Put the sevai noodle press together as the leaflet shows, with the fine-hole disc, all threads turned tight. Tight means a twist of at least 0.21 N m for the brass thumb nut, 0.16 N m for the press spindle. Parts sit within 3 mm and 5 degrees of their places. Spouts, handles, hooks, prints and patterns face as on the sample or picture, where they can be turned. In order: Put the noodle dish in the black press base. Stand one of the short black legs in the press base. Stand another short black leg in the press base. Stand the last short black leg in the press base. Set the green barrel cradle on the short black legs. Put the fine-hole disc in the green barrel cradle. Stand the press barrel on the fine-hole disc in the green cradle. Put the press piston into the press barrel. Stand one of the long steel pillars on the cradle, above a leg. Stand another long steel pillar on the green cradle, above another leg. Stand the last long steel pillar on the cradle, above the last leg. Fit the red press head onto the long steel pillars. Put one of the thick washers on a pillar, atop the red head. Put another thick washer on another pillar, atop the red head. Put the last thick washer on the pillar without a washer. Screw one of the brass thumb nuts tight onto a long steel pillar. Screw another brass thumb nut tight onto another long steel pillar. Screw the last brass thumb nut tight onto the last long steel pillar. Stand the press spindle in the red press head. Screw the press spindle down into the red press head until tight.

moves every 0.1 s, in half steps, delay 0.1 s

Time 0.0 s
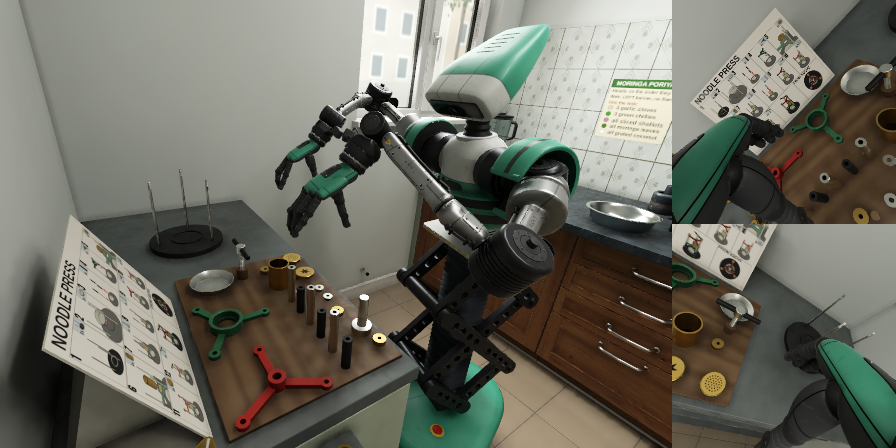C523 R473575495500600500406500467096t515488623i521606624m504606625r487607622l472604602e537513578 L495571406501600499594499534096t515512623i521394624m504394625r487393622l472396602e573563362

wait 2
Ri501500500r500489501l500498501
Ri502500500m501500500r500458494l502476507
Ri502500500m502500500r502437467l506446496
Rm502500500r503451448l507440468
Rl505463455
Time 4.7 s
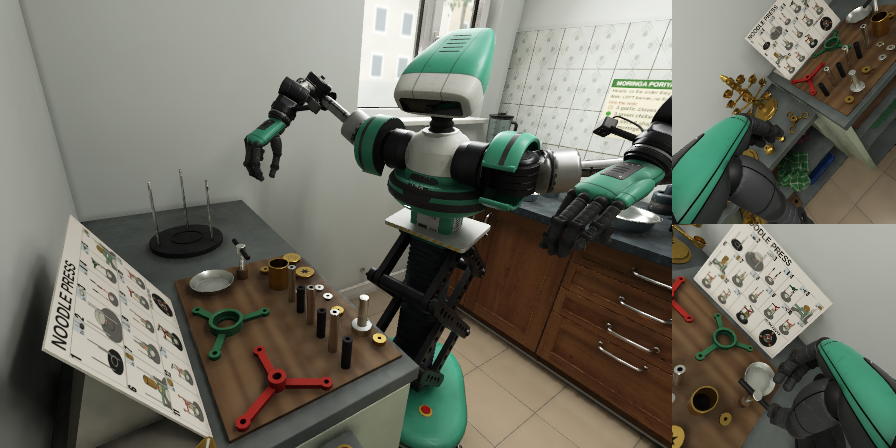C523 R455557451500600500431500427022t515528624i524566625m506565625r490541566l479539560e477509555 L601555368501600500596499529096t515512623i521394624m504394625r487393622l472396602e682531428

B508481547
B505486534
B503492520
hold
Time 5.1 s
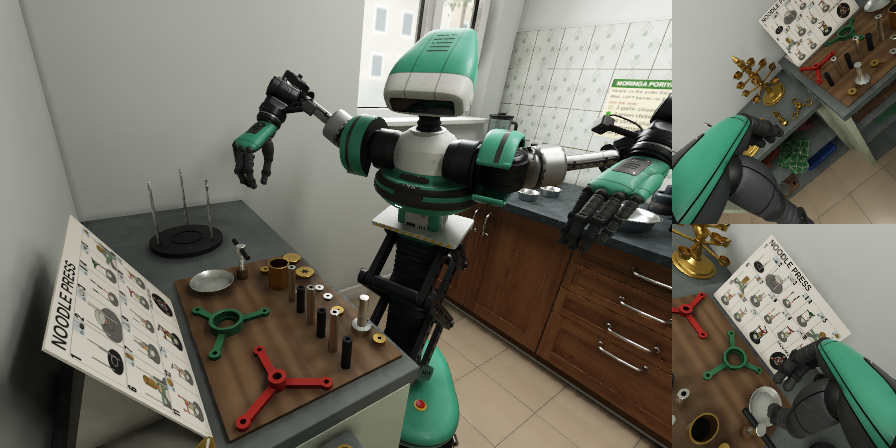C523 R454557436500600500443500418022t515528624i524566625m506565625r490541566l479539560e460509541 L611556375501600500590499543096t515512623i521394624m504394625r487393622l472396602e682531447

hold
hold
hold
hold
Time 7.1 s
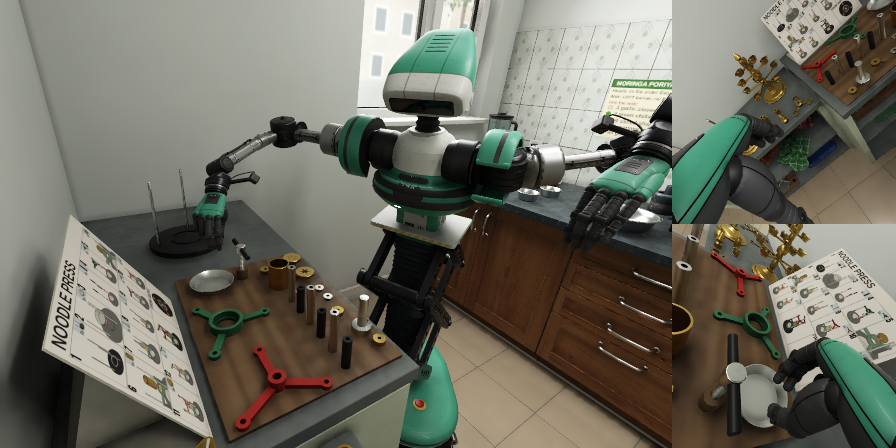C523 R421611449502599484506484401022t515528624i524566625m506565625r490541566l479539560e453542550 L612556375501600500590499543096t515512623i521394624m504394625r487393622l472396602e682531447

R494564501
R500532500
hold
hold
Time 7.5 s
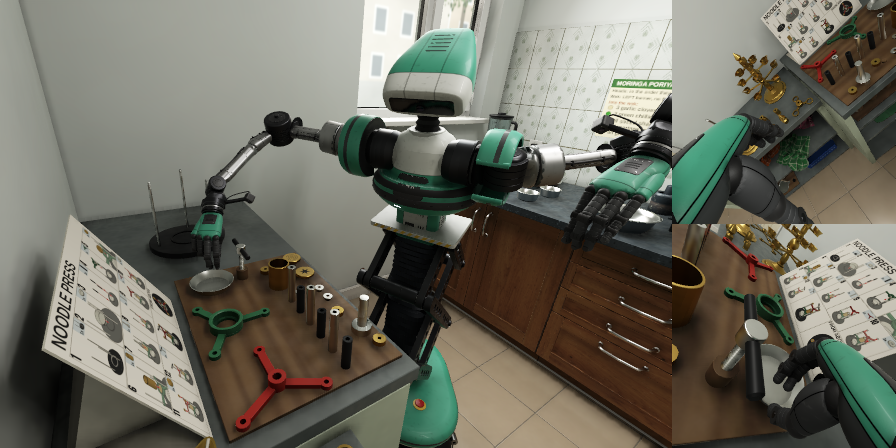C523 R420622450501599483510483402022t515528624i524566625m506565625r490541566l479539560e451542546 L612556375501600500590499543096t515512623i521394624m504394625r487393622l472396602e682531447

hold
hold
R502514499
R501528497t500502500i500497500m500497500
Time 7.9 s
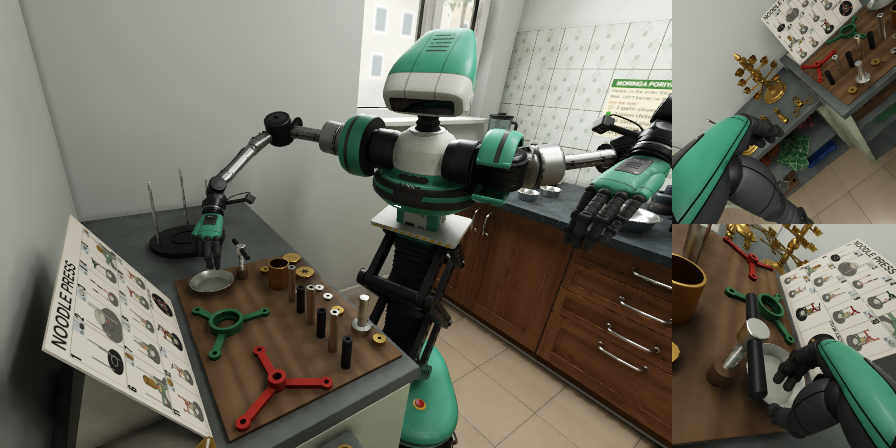C523 R420622450501599483510483402022t515528624i524566625m506565625r490541566l479539560e451542547 L612556375501600500590499543096t515512623i521394624m504394625r487393622l472396602e682531447

R501536497t500505500i500495500m500495500
R500532500i500494500m500495500
R500520500t500504500i500494500m500495500
R500508500t500504500i500494500m500495500
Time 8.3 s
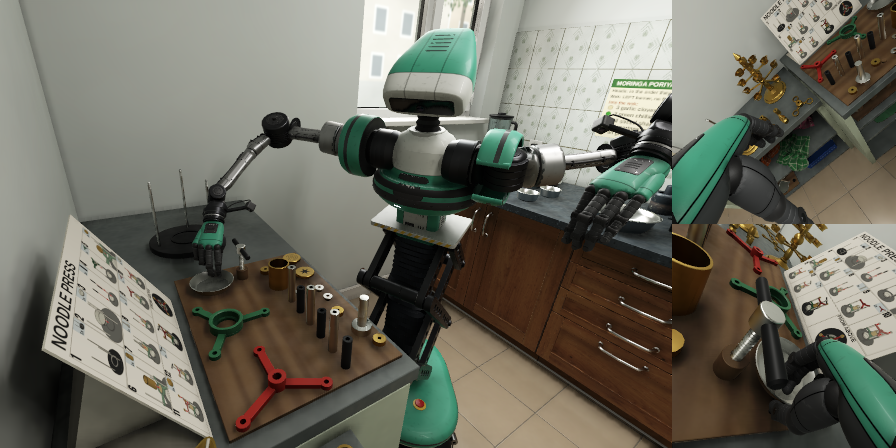C523 R420629449501599483510483402013t515533624i524560626m506560626r490541566l479539560e450543544 L612556375501600500590499543096t515512623i521394624m504394625r487393622l472396602e682531447

Rt500504500i500494500m500495500
Rt500504500i500494500m500494500
Rt500504500i500499500m500494500
Rt500505498i499496498m500498498r500500499
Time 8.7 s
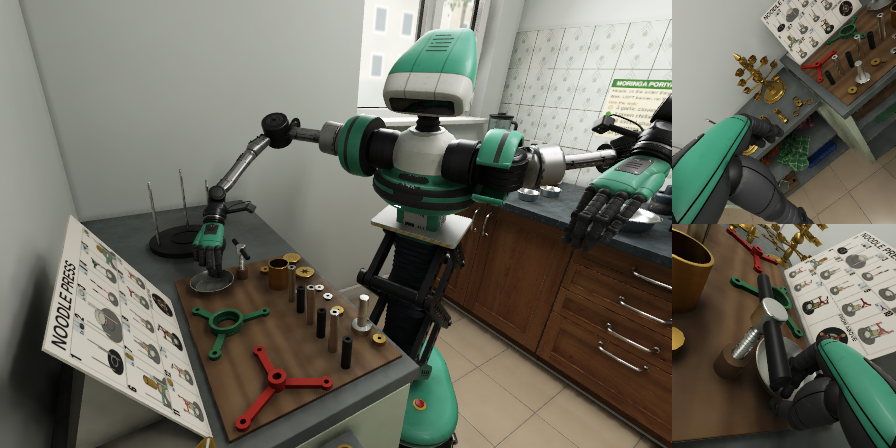C523 R420629449501599483510483402004t515536625i524555626m506554626r490541566l479539560e450543543 L612556375501600500590499543096t515512623i521394624m504394625r487393622l472396602e682531447

Rt501516494i498491496m500494496r500500497l500500498
R501496502t503525489i497487494m499489493
R500488500t503527488i496486494m499488493r500500497l500500497
R500470500i496486494r500500497
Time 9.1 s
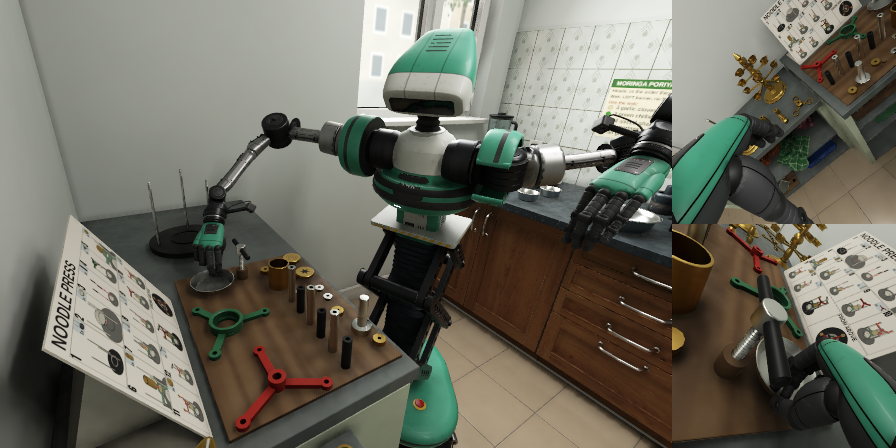C523 R420629449501599483510483402000t516538624i524553625m506553625r490541564l479539558e450543543 L612556375501600500590499543096t515512623i521394624m504394625r487393622l472396602e682531447

R498448501502500499500l501500497
R498418501r500500497
R500396500t503524489l500501498
R500382500t503522490m498487493r500500497l500500498
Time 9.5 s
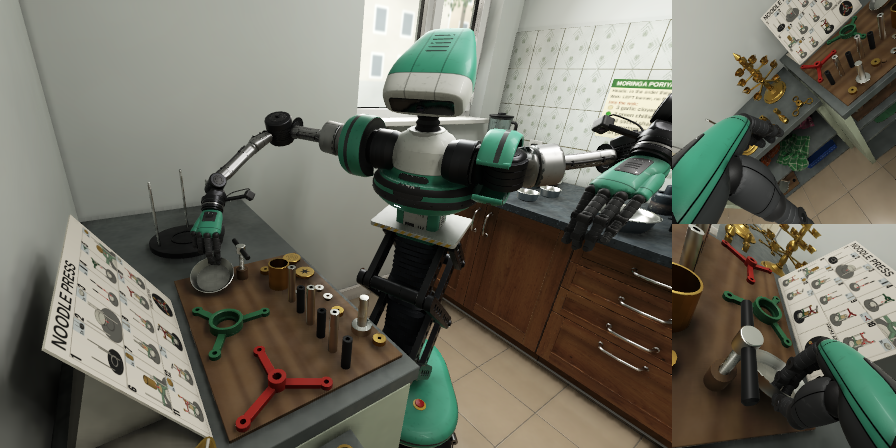C523 R420617449501599483510483402000t516541623i524553625m507553625r491540560l479539555e451542547 L612556375501600500590499543096t515512623i521394624m504394625r487393622l472396602e682531447

R500376500
R495378509500502500500i496486494m497486492r499501498l500501498
R488384523498506501500
R476400545496514500500e520586526
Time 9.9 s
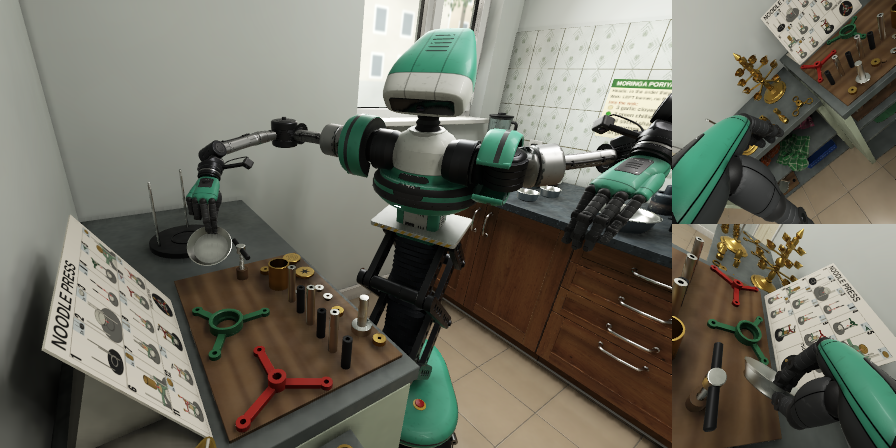C523 R419590451501598483508483402000t516542623i522553625m509553625r490541558l479541552e455550555 L612556375501600500590499543096t515512623i521394624m504394625r487393622l472396602e682531447

R462418569493522499500r500501499l500501499
R450436591491528499500
R445448600491530499500
R445458604491532499500t502521491m496486492r500501499
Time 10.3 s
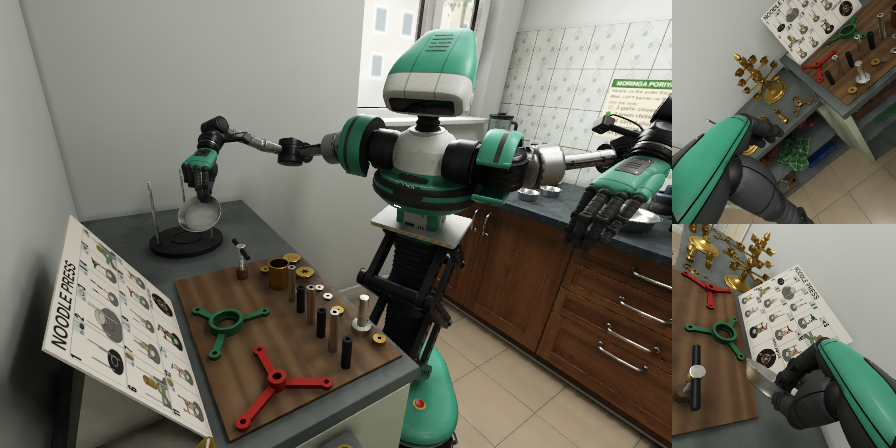C523 R412577464498597477493477403000t516542623i522553625m509553625r490542557l478541551e459564559 L612556375501600500590499543096t515512623i521394624m504394625r487393622l472396602e682531447

R444462602490532502500
R445464604490532502500e529534516
R443464605490532502500m496485491e522520515
R443466605491532504500
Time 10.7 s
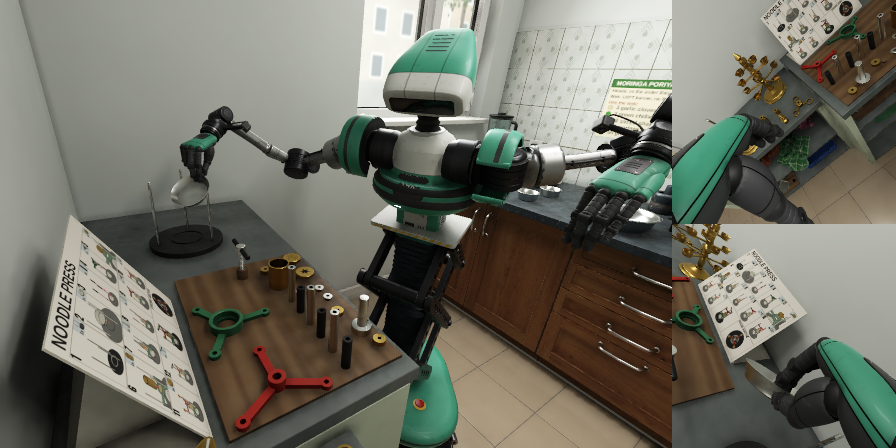C523 R400569486491595470470469410000t516542623i522553625m508553625r490543556l478542551e467576562 L612555375501600500590499543096t515512623i521394624m504394625r487393622l472396602e682531447

R443472605492532506500
R446494602492532506500t502521490m500487492
R449522594492530506500t501521490m501489493
R459560576493524505500
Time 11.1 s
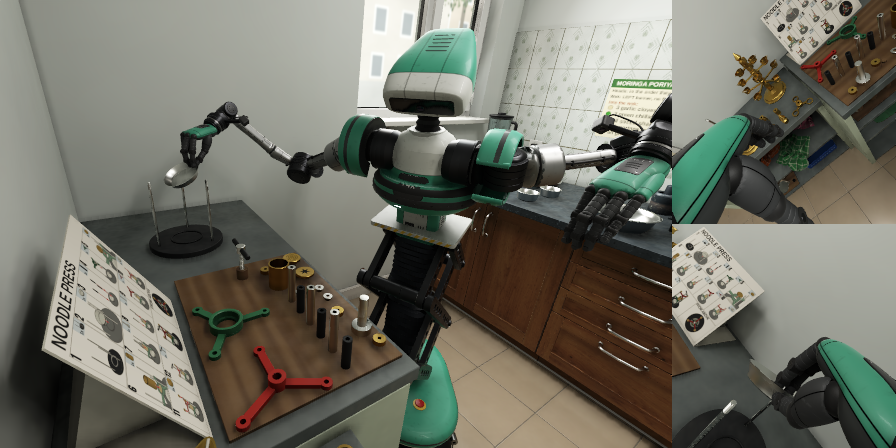C523 R389567506482593467453462420000t516542623i522553626m507552625r490543556l478542551e471582563 L612556375501600500590499543096t515512623i521394624m504394625r487393622l472396602e682531447

R475590548497514503500t500520491m498487492e542546506
R488612523499506503500e545548503
R496618506e545546498
R499618503500502500500m496486492
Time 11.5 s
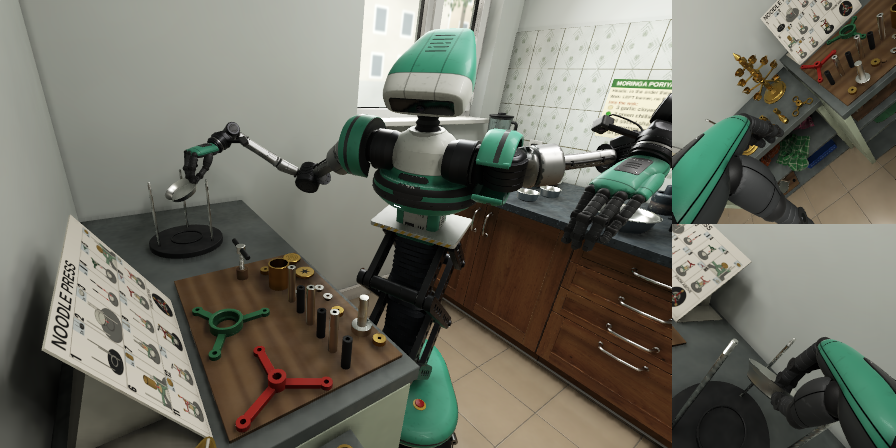C523 R385588512478592467448460424000t517541623i522553626m509552625r490543556l478542551e479591563 L612556375501600500590499543096t515512623i521394624m504394625r487393622l472396602e682531447

R500618500
R502604499
R502578499
R500546500t499520491m499487492
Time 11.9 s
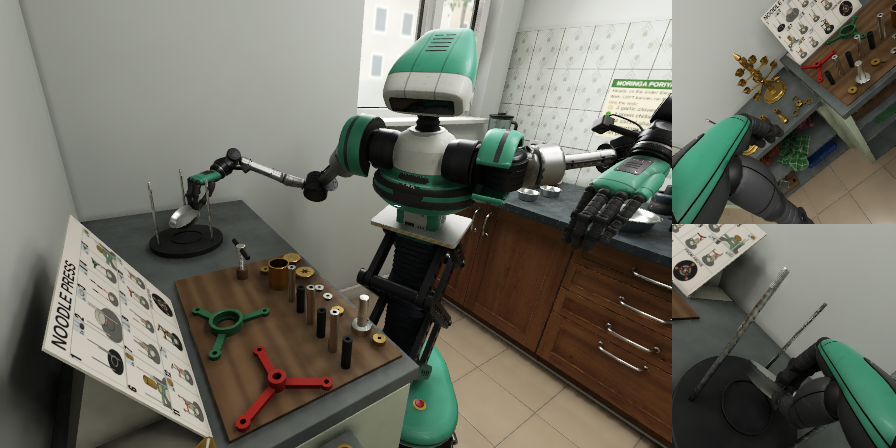C523 R385609512478592467448460424000t516542623i522553626m506552625r490543556l478542551e485598561 L612556375501600500590499543096t515512623i521394624m504394625r487393622l472396602e682531447

R500520500
hold
Rt498520491m496486491
hold
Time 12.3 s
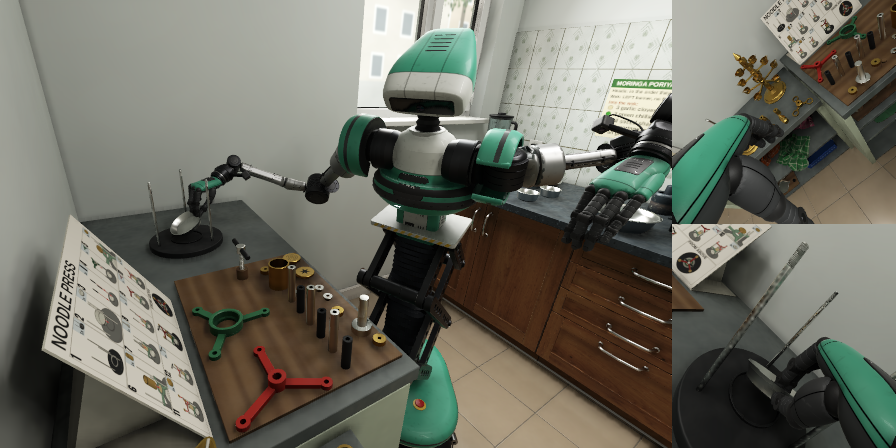C523 R385612512478592467448460424000t517541623i522553626m509552625r490543556l478542551e486599560 L612556375501600500590499543096t515512623i521394624m504394625r487393622l472396602e682531447

hold
Rm499487492
hold
Rm501488493
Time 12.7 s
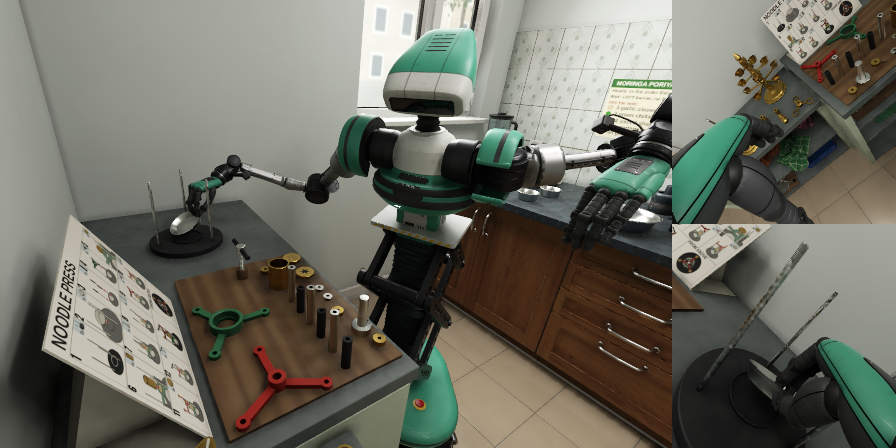C523 R385611512478592467448460424000t516541623i522553626m503552625r490543556l478542551e486599560 L612556375501600500590499543096t515512623i521394624m504394625r487393622l472396602e682531447

Rt498520491m503491495
Rm501489494
Rm498487492
hold
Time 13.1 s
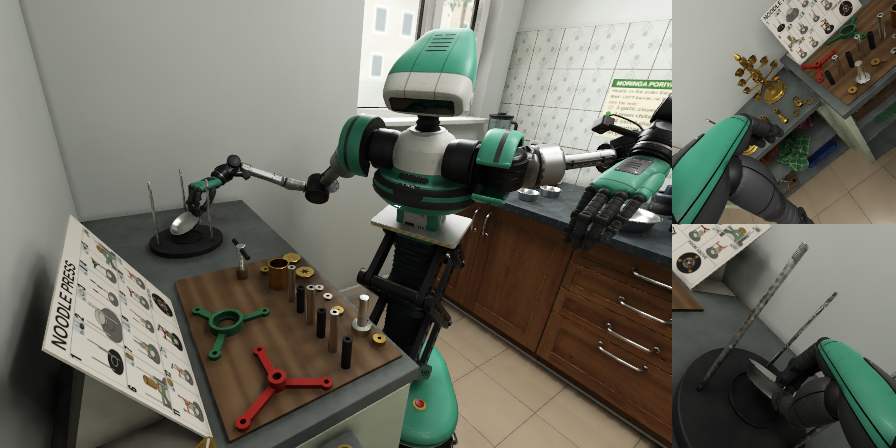C523 R385611512478592467448460424000t516541623i522553626m504552625r490543556l478542551e486599560 L612556375501600500590499543096t515512623i521394624m504394625r487393622l472396602e682531447

R500500500t497519491m501488493
R502512499502500499500
R503526497506498498500t496519491m498487492
R504534494507498497500t496520491i499487494m496486491
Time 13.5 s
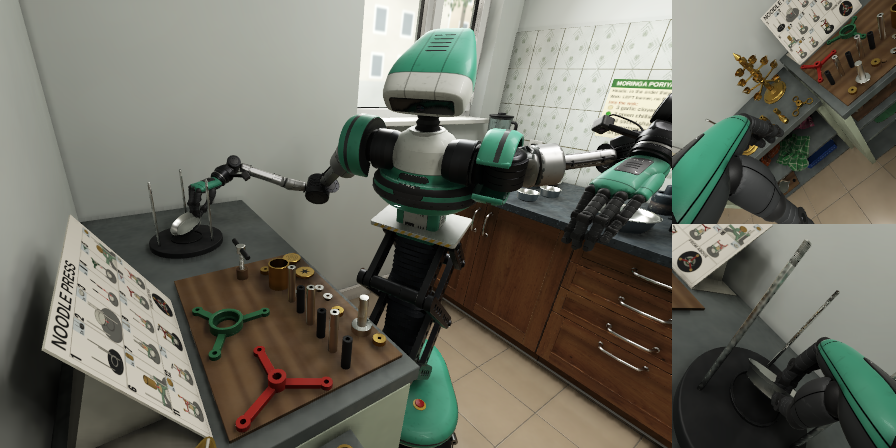C523 R386614512479593468448462424000t516541623i522553625m508552625r490543556l478542551e486599560 L612556375501600500590499543096t515512623i521394624m504394625r487393622l472396602e682531447

R502530495508500494500
R501526497510500493500m499487492
R499520498512500493500i498491496
R497518499512500493500t497522490i498493497
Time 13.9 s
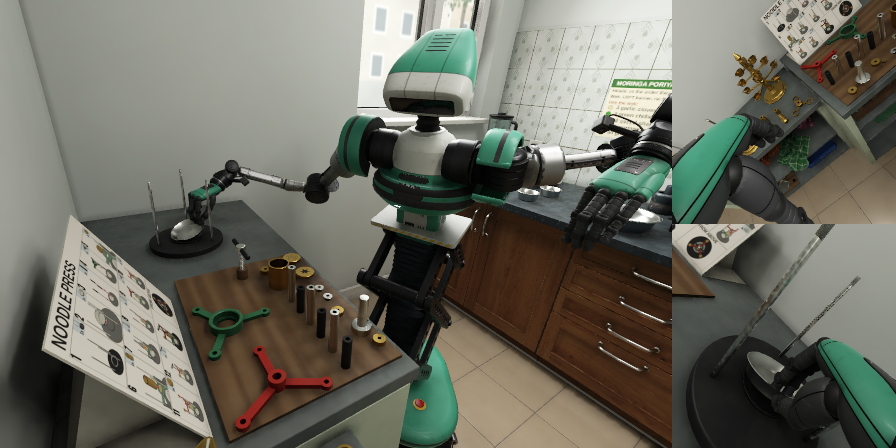C523 R386619512483595475447470421000t513539624i524551625m502552624r490543556l478542551e485598560 L612556375501600500590499543096t515512623i521394624m504394625r487393622l472396602e682531447

R499518498510500493500t500520492i498495498m503492496
R499518498510500493500t500516494i499496499m504496498
R498518496512500493500t499516494i499495498m503495497
R497516497510500493500m500492496
